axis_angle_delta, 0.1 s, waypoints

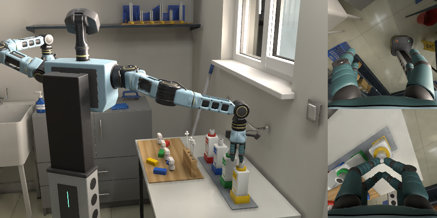R -1 -754 208, -1 -1 -100, -100 3 1, 5, tips 19 -11 130, 19 10 131, -19 5 130, -19 -6 130. L 340 409 436, 0 0 -100, 0 -100 0, 112, tips 19 66 131, 19 -66 131, -19 -66 131, -19 66 131. Base. Camera -1424 -888 840, 91 30 -28, 31 -95 0

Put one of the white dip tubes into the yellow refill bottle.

right position: 0.1 0.0 0.0; rotation: 0.63 -0.67 -0.39 0.6; gripper: 1.9; thumb: 0.0 -0.7 0.0; index: 0.0 0.8 0.0; middle: 0.0 1.2 0.1; ring: 0.0 -1.1 0.1
left position: 0.0 0.1 -0.1
